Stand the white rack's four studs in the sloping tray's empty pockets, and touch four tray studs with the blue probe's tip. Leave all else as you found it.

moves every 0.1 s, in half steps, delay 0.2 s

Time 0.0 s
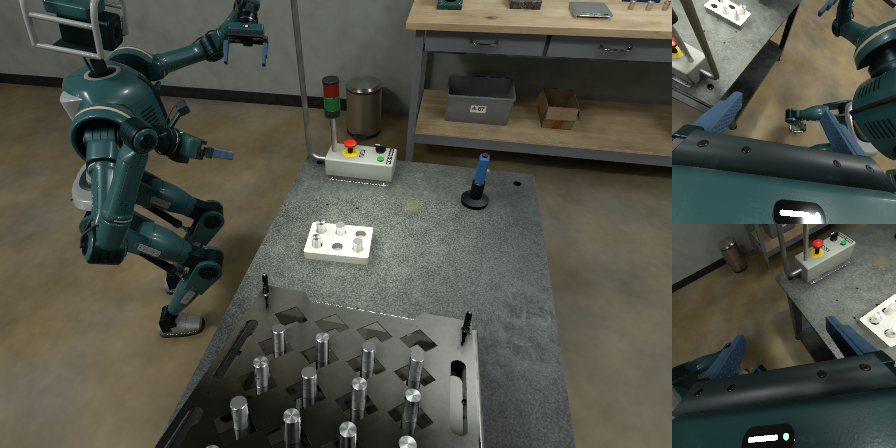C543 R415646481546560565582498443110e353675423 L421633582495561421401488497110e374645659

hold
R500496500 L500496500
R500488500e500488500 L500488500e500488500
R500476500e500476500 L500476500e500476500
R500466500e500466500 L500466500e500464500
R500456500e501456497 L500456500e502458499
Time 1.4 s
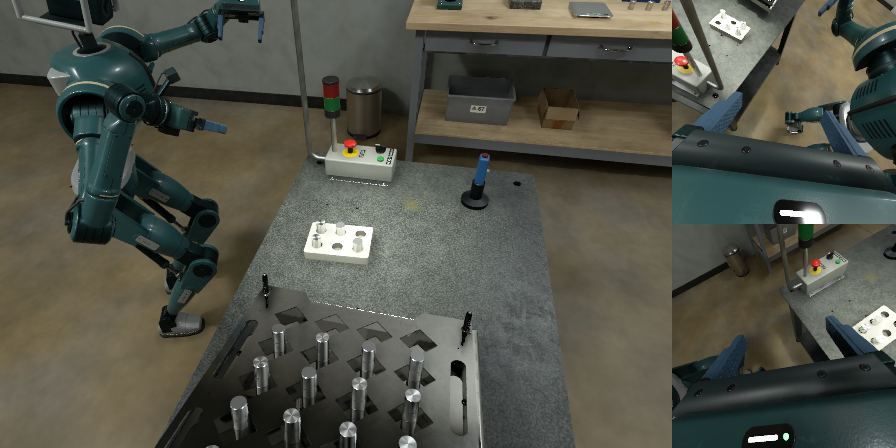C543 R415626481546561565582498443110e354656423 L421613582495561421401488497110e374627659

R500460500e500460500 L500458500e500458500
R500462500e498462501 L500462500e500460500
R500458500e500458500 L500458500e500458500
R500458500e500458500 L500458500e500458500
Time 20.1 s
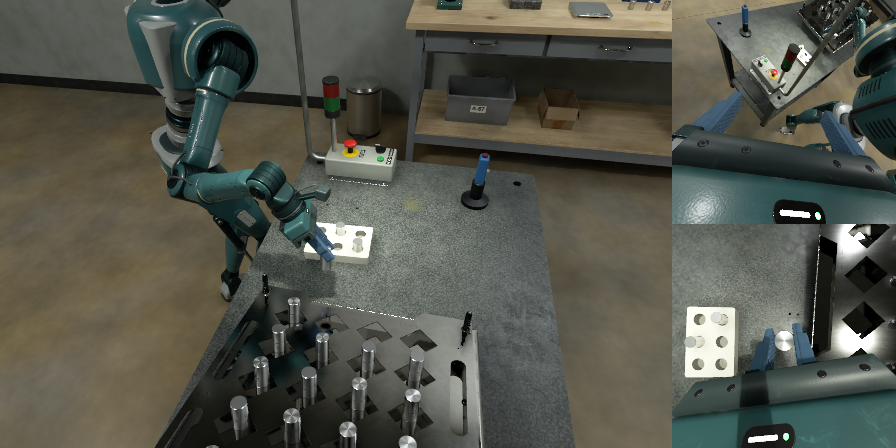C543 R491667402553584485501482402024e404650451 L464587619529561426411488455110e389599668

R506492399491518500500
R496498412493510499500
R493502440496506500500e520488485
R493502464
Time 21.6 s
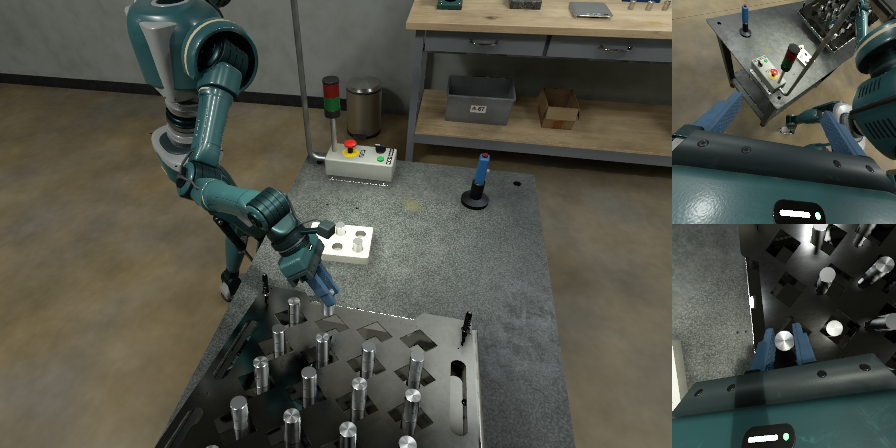C543 R493666373550581470485474405024e416643441 L464587619529561426411488455110e389599668

R505540491
R503536497
R500528500
R498518501500500500518
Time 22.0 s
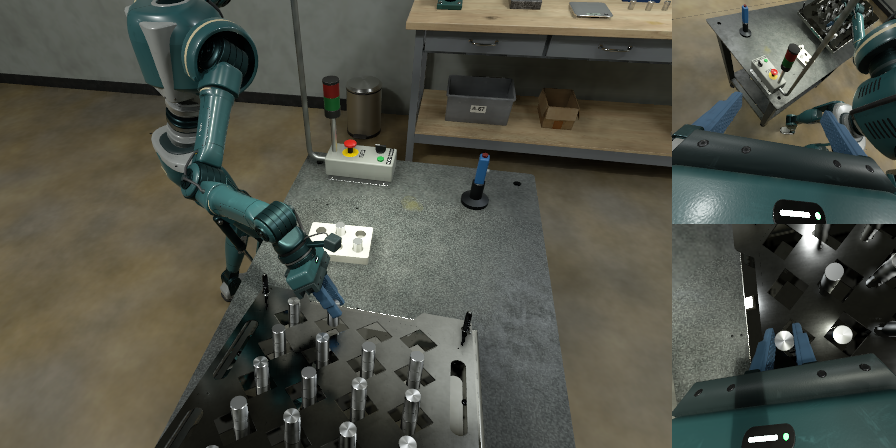C543 R495672371550581470485473405024e417644441 L464587618529561426411488455110e389599668

R498508501
hold
hold
R500500500
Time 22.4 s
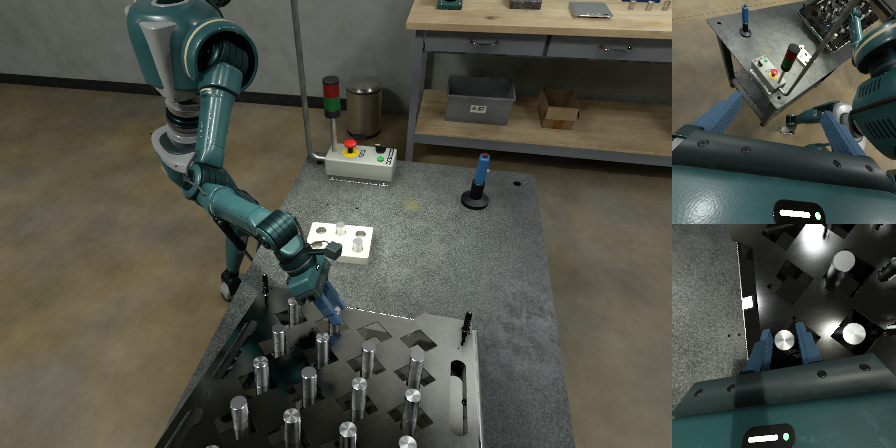C543 R495676371550581470485473405042e417645442 L464587619529561426411488455110e389599668

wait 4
R499500498
hold
hold
hold
R500488504
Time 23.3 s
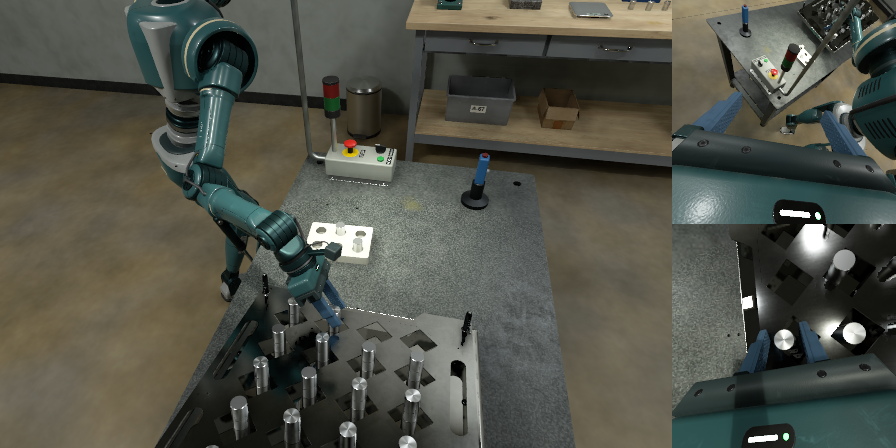C543 R495676371550581470485473405042e417645442 L464587619529561426411488455110e389599668

R501474508e501498497
R504452518501498502500e498494496
R505442531503496501500
R504454555504490500500
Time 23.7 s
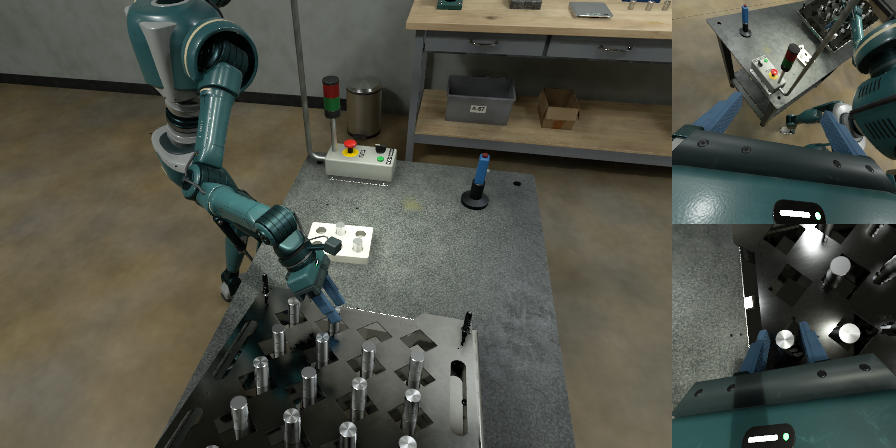C543 R495673372549581470485473405042e417645442 L464587619529561426411488455110e389599668

R501482578509484500500
R500504596511478500500
R498516606513474501500
R497520613513472501500e473528534
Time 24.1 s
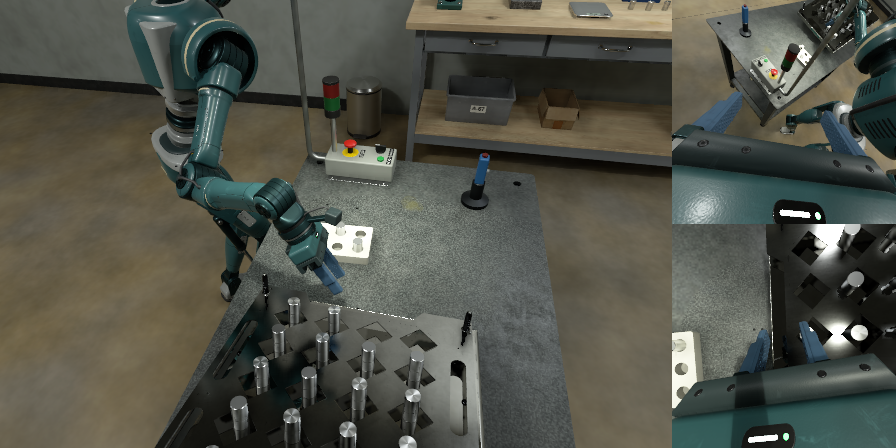C543 R495665385551583477494477403042e414645443 L464587619529561426411488455110e389599668

R496522615513472501500e476530535
R496522615513472501500e476526535
R498522615513470501500e477522532
R498520615513470501500e481520532
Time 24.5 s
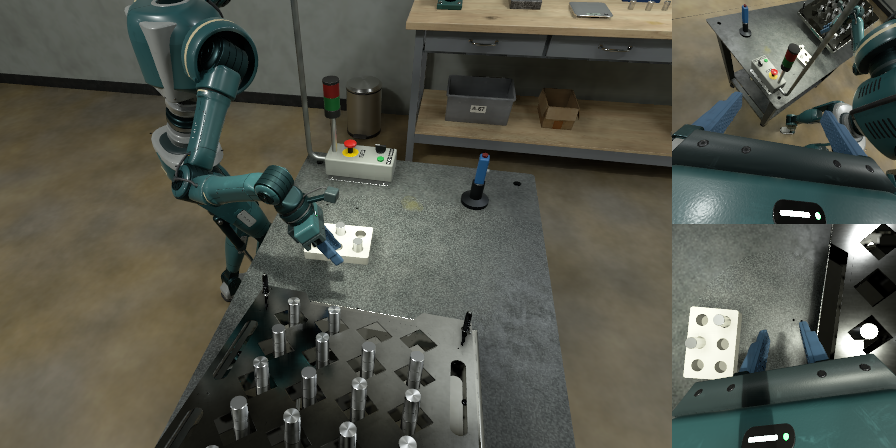C543 R494669409554584494513485402042e408650449 L464587619529561426411488455110e389599668

R496522615513472501500
R496524615513474501500
R496528611513474501500
R496532600511480500500
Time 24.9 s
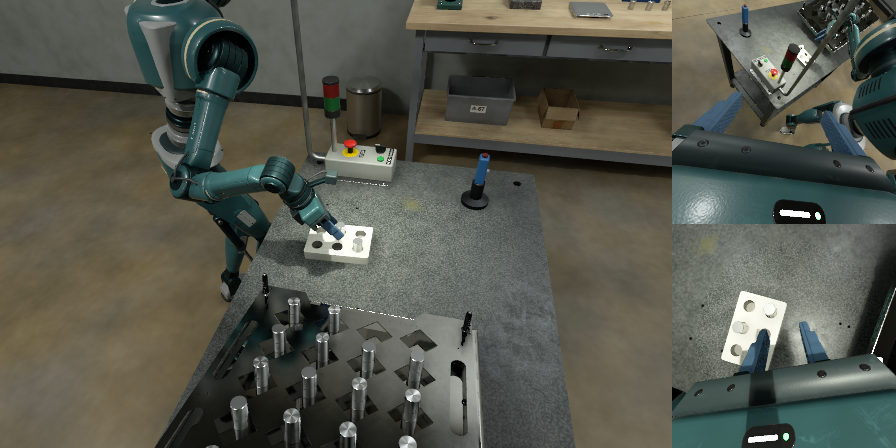C543 R494673433553584513532494406042e403655456 L464587618529561426411488455110e389599668

R496536585507486501500
R497530558e492518532
R499520533502496499500
R500510515
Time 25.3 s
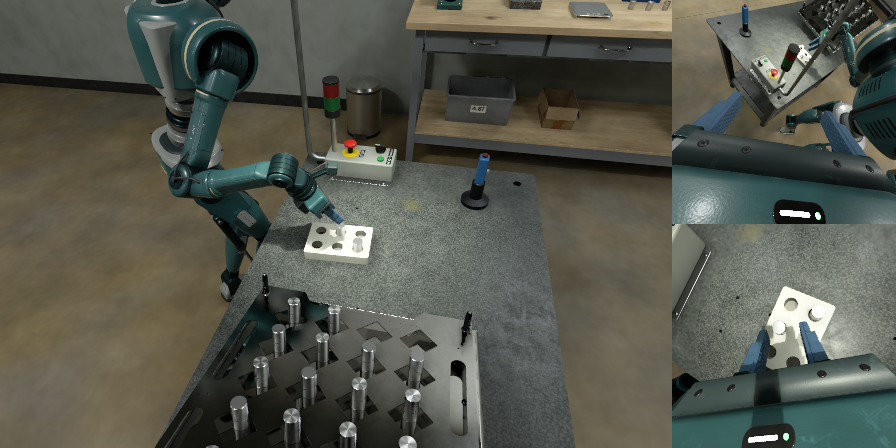C543 R493680453550583524544500410042e399658463 L464587619529561426411488455110e389599668

R501504506
hold
hold
hold
